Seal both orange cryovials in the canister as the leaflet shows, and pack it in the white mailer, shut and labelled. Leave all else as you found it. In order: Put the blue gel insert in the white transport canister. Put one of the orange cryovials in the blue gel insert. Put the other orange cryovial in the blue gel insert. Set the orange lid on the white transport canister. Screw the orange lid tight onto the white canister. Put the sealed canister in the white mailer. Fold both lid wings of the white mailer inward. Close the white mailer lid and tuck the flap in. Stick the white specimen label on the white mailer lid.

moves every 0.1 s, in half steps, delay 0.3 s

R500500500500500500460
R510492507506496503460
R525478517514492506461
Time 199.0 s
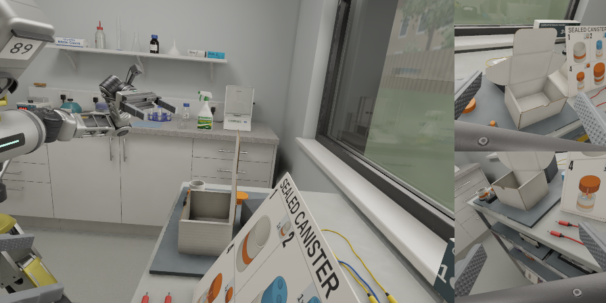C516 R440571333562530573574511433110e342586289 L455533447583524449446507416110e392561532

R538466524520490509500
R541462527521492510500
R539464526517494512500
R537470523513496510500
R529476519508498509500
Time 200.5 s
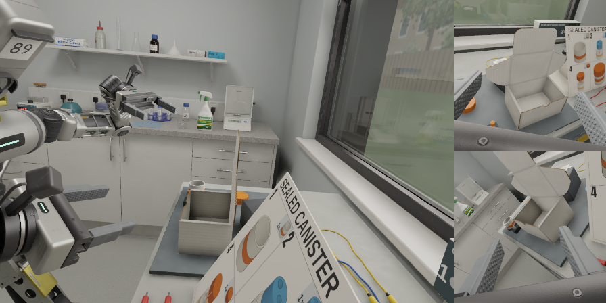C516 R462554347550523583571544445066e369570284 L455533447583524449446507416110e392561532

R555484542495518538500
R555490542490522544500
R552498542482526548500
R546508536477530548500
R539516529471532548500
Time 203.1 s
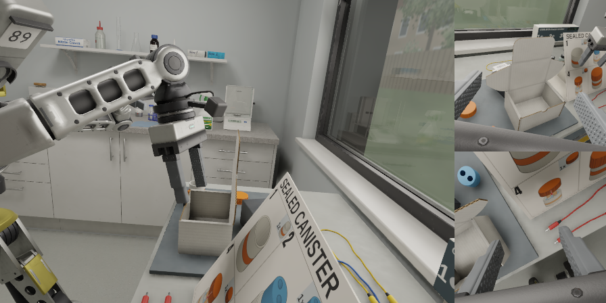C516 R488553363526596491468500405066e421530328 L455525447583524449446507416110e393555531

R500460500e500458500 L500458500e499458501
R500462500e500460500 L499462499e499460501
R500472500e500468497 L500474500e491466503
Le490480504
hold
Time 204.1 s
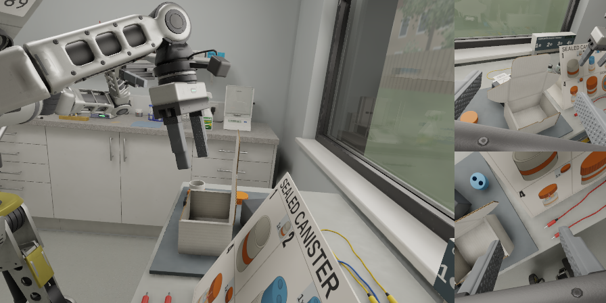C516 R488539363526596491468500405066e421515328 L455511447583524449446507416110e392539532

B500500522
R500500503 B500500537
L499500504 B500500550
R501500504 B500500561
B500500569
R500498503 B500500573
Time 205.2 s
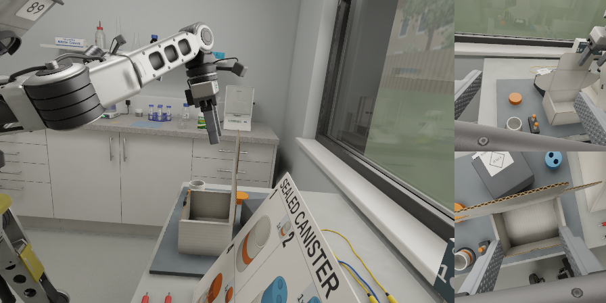C516 R496539410527596499499500400066e442515356 L438511480594524477475507404110e352539541

R500500497 B500500542
B500500528
B500500514
R501500496 L503500497 B505500504
B517500499
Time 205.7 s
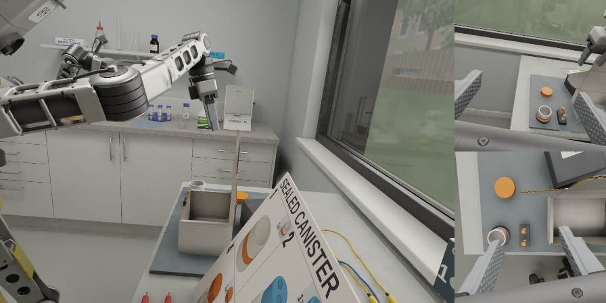C516 R492539444527596505521500402066e452515379 L421511499597524498496507400110e323539540

B532500499
B545500500
B555500501
B560500501
B560500501
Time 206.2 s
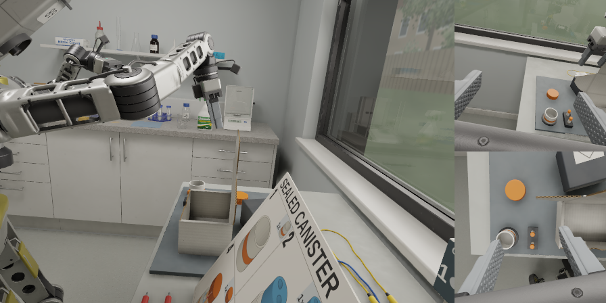C516 R497538449527596506523500403066e458515385 L424511503597524501499507400110e326539543

B556500500
B547500500
B535500500
B521500501
B507500498
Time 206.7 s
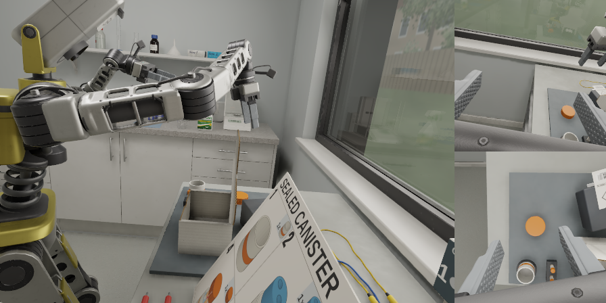C516 R524539465526596506523500403066e485515400 L451512519597524501499507400110e353539557

B499500490
B498500476
L501498499 B500500462
R506504497 B500500449
L504500499 B500500439
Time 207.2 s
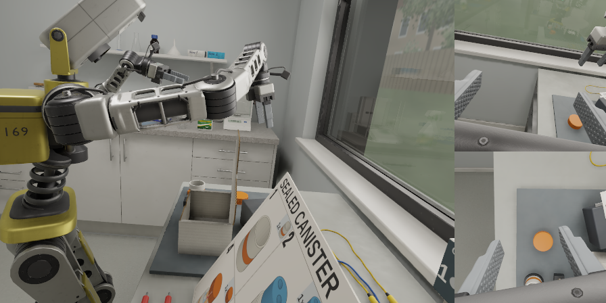C516 R533539468526596506522500403066e494515404 L461511523597524500498507400110e363539563

B501500431
R499498499 B501500426
B500500425
L499500499 B500500426
B500500430
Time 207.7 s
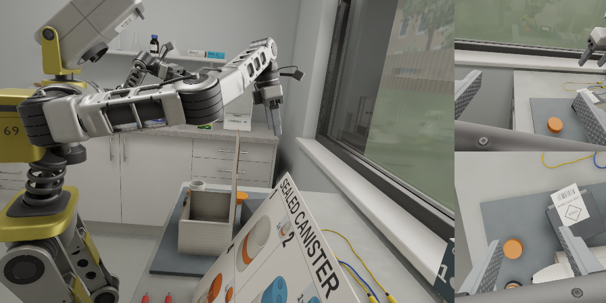C516 R536539438527596501503500400066e486515383 L476511506595524481479507403110e389539564

B500500436
B500500445
L499500501 B500500457
B500500471
R500500503 L500500503 B500500485
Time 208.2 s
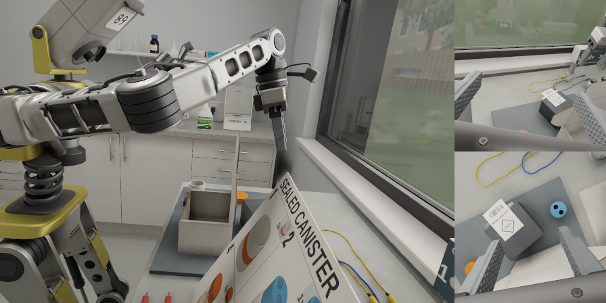C516 R532539398526596494477500403066e468515358 L492511479587524457454507412110e423539558

R501500504 L499500504
hold
hold
hold
R501506501500498500500 L503506500500502503468
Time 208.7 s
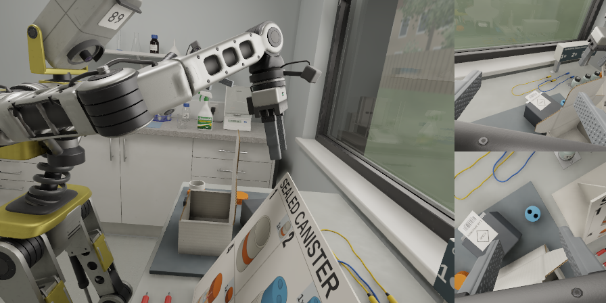C516 R528539384525596491467500405066e461515350 L496511469582524449446507416110e434539554

R506534511506486497500 L518538502504506516500
R511570520510474499500 L535574502510512530500
R520600517507470501500 L550606499512514535500
R525616509503470506500 L555622502511514534500
R521622493499476504500 L555630505510512530500
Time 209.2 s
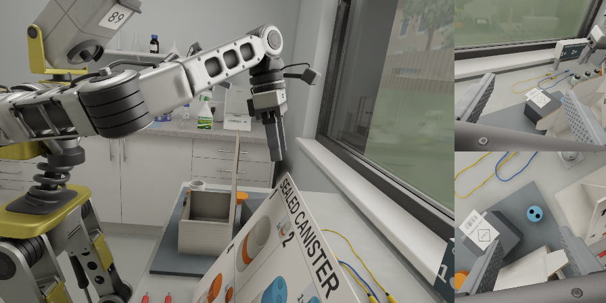C516 R529542386527596493471501404066e461516349 L497514470580528448444506417078e434540554

R514620483496482501500 L551630503510510524500
R509612477494486497500 L548630501510510521500
R506600480496488496500 L545632501510508518500
R504578484497492494500 L542632500511506517500
R503556489499494493500 L541630499510506516500
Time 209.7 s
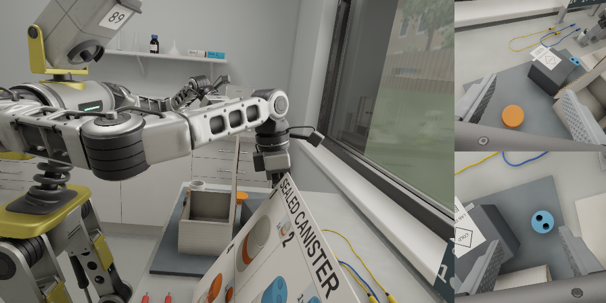C516 R534571386524597501494503400066e461532346 L511546470562554443434496425078e436548551

R501528493 L537624498510506513500
L530614499511504511500
L517578500511502509500
L508540500510502507500
R500500500 L503512500
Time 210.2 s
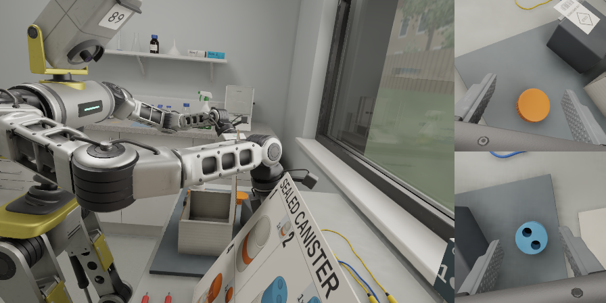C516 R535590382529596501502500400066e459540343 L523581469548568444430492429078e441559544

L501504501
hold
hold
R501516504501502501500
R503532506504502501500
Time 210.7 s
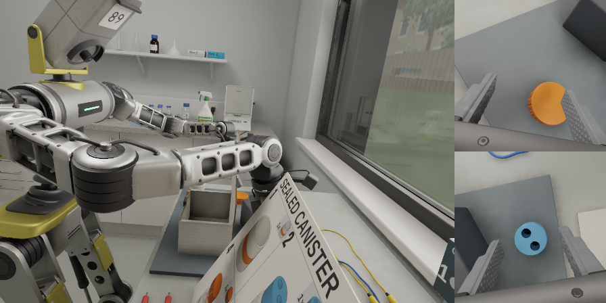C516 R535590382529596501502500400066e459540343 L525592469544574448429493430078e444562540

R504538504501500501500
R504530499497498500500
R501522499496498499500
R501514499499500499471
hold
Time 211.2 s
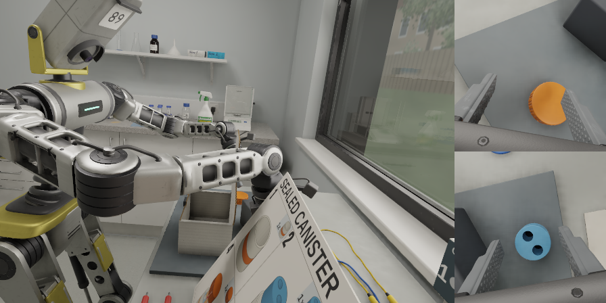C516 R536595383528596502501502400066e459543344 L525592469544574448429493430078e444562540

R500504500
hold
hold
R500502500500500500492
hold
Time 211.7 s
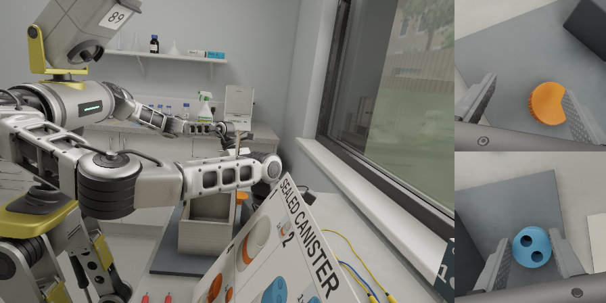C516 R536598383529596501501500400044e459544345 L525592469544574448429493430078e444562540

hold
R500480500
R501452501
R506410511500496503500
R504386524500492506500
R498378547501490507500
R489386564501490507500
R481398580500490506500
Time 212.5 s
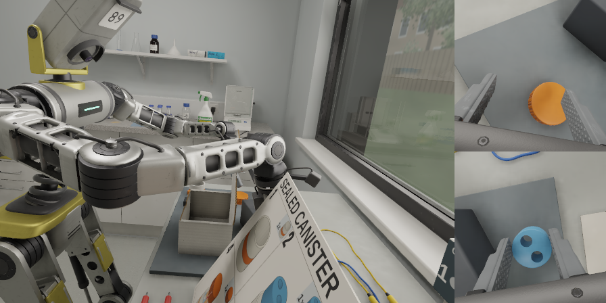C516 R537585384527596501503500400044e460540345 L525592469544574448429493430078e444562540

R473410593501490504500
R466426603501490501500
R462438607501490499500
R455454614501492499500
R451470618501492499500
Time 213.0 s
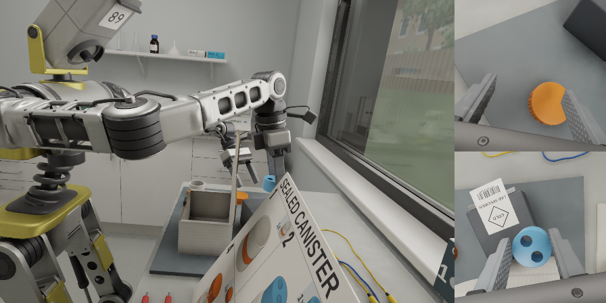C516 R532558404522597505513502401044e465525357 L525592469544574448429493430078e444562540

R445486618500492497500
R442498615501494496500
R438516611501494496500
R434532607501494496500
R432552600500494497500
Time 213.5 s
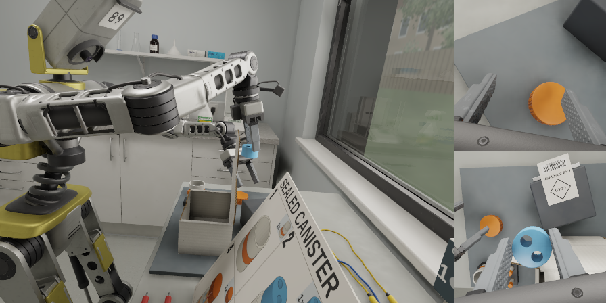C516 R519549435524597507520502402044e467519373 L525592469544574448429493430078e444562540

R431566590500494497500
R433580574500494497500
R433590560500496497500
R437594545
R444590532500498500500
